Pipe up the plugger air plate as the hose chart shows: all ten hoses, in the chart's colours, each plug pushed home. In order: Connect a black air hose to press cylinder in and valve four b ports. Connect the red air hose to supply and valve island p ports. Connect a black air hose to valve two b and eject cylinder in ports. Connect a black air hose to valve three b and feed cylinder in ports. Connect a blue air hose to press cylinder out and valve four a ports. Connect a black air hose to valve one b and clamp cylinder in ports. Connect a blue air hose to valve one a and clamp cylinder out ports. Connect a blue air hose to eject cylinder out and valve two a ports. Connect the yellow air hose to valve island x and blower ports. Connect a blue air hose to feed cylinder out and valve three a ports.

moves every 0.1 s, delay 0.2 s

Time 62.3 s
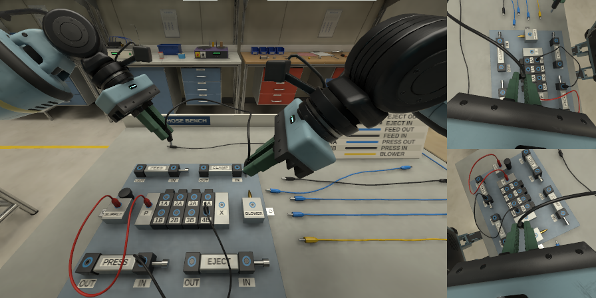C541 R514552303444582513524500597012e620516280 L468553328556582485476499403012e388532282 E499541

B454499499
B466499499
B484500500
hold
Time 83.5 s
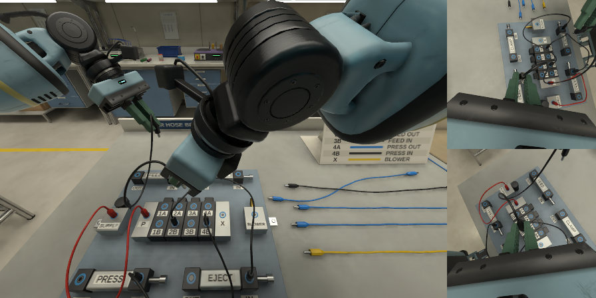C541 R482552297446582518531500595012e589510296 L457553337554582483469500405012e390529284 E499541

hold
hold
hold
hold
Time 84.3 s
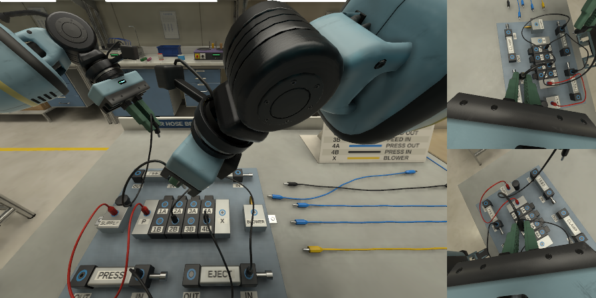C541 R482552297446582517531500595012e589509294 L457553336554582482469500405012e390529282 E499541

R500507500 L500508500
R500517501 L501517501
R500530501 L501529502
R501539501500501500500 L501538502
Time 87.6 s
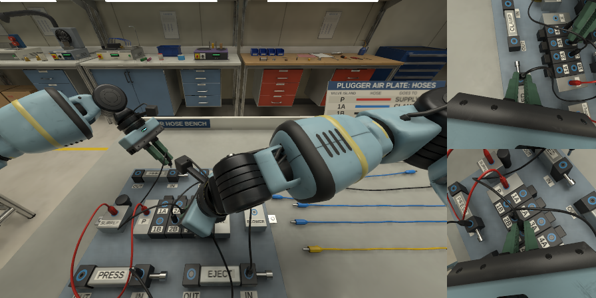C541 R479590298446582518531500595012e583529302 L458585337554582482469500405012e387543282 E499541

R505501499
R506502498
R507502498
R507503498
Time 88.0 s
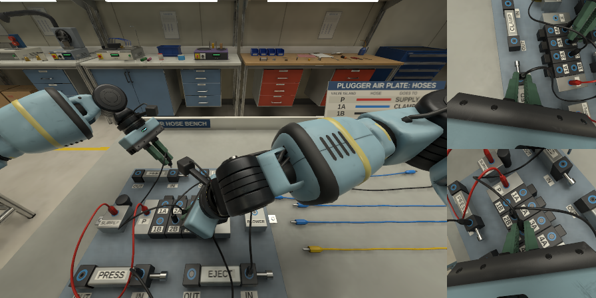C541 R480590298445581518531500595012e585530302 L458585337554582482469500405012e387543282 E499541

R506503498
hold
hold
hold
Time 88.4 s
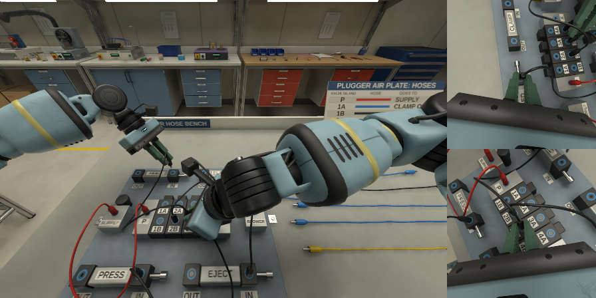C541 R482590298445581518531500595012e586530301 L458585337554582482469500405012e387543282 E499541

L500503500
R503503499 L500507499
R504503499 L500510499
L500512499
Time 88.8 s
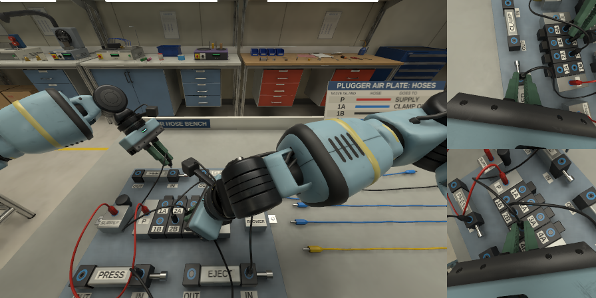C541 R482590297445581518531500595012e587530301 L458586337554582482469500405012e387544282 E499541

R503503499 L500512499
R502504499 L500511499
L500508500
R502504499 L500506501
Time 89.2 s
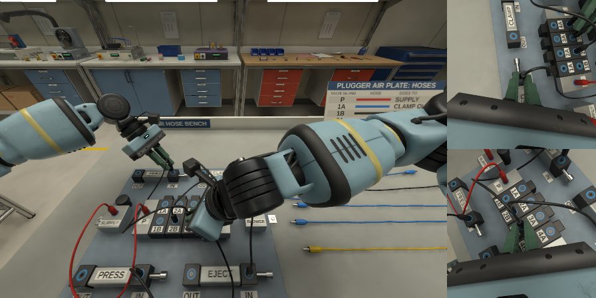C541 R482590297445581518531500595012e587530301 L458591336554582482469500405012e387546281 E499541

hold
hold
hold
hold
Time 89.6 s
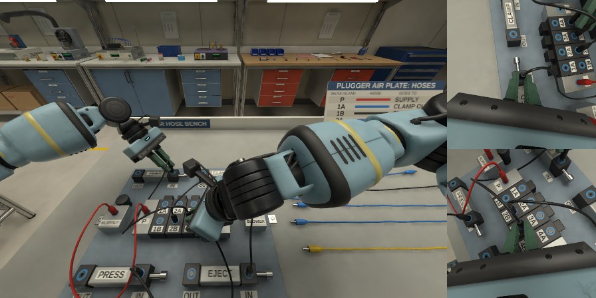C541 R482590297445581519531500595012e587530301 L458593336555582482468500405012e387547281 E499541

R502507500 L500504500
R502510500 L500507500
R501512500e497502501 L500511501
R501515500 L500514501
R501517500 L500516501
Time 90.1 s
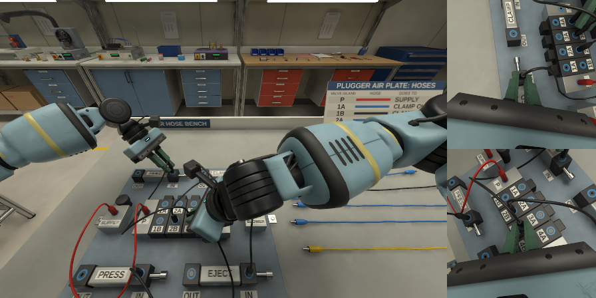C541 R483591297445581518531500595012e587531302 L458593337555582482469500405012e386548281 E499541

R500518501 L500517501
R500515501 L500514501
hold
hold
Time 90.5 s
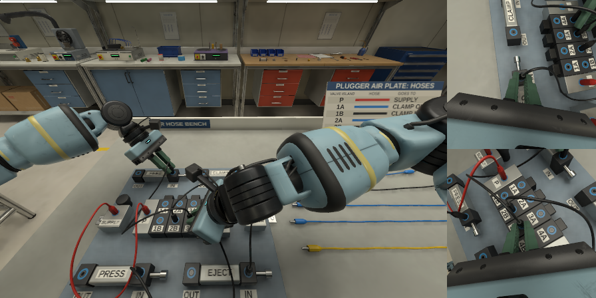C541 R483593298444581519531499595012e587532302 L458595337555581482469500405012e386549282 E499541

R500510501 L500510501e500498500
R500506501 L500506501
R500502501 L500503500
R500499501 L500499500
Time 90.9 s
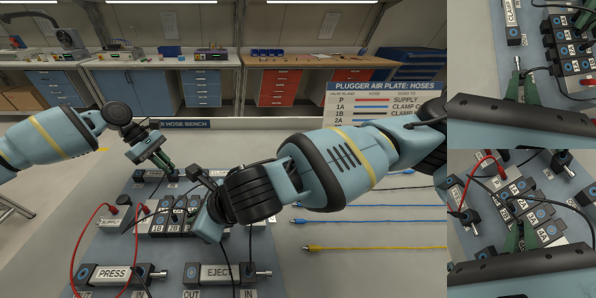C541 R483593298444581519531499595012e587532302 L458595337556581482469500405012e386548282 E499541

R500498501
hold
hold
R500498500500500501511 L500499500500500500511
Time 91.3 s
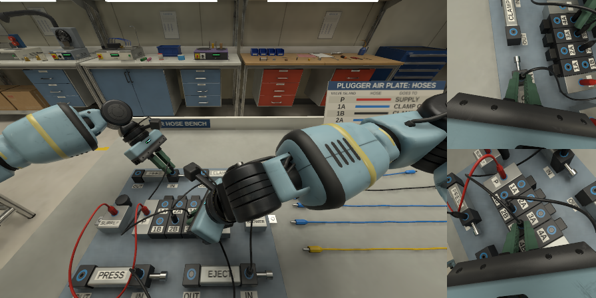C541 R483593297446582517531500595012e586531301 L458595336554582482469500405012e387547281 E499541

R500499500
hold
hold
hold
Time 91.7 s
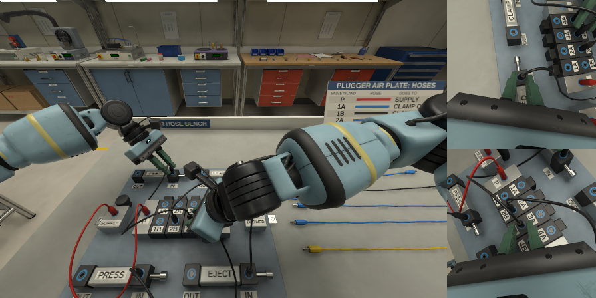C541 R483593297446582517531500595023e587531301 L458595336554582482469500405023e387547281 E499541

R500502500 L500502501
hold
R500502500 L500502500
hold
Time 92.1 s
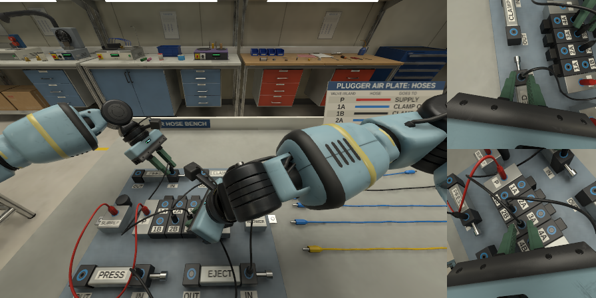C541 R483593297445582517531500595023e587531302 L458595337554582482469500405023e387547281 E499541

R502498500 L497498500
R506493498 L494492502
R511484497 L490483504
R516475496500500499500 L487475504500500501500
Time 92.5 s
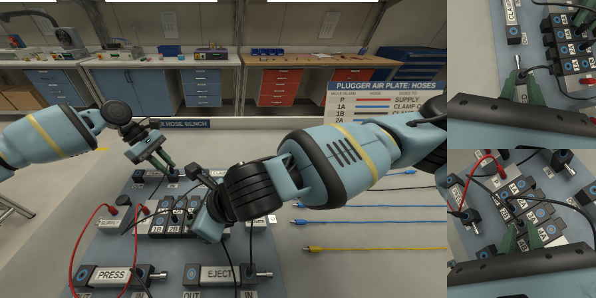C541 R484592297446582517531500595023e587531301 L457594337554582482469500405023e387548281 E499541

R521467496500499495500e516469487 L486467502501499505500
R523462498499498492500 L489462499501498508500e498475497
R524458501498497489500 L493459496502497511500e502470500
R525456504498496487500e505481490 L495457494502496513500e504468499
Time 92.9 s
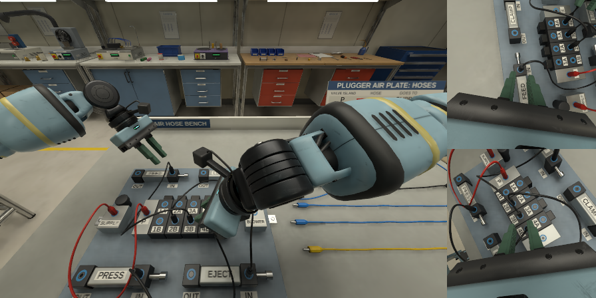C541 R491580295449584517530499595023e593523298 L452582338551585483470499405023e386543280 E499541

R528460505497495485500e507477487 L497461492502496514500
R533467506497495485500e508477485 L496467491502496515500
R540477508497495484500e511486487 L496479488502496516500
R547488510497496483500e514493489 L496489487503496517500
